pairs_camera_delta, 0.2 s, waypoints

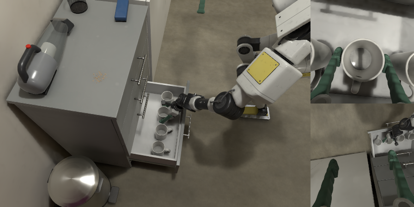R 218 -476 1063, 3 49 87, -18 86 -48, 124. L 54 71 1519, -48 35 81, 19 -86 48, 97. Camera 1521, -1 -49 -87

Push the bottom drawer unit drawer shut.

R: position x=+0 y=+0 z=+0 | L: position x=+0 y=+0 z=-1 rotation rx=-0.1 ry=-0.1 rz=+0.0 grip=+5
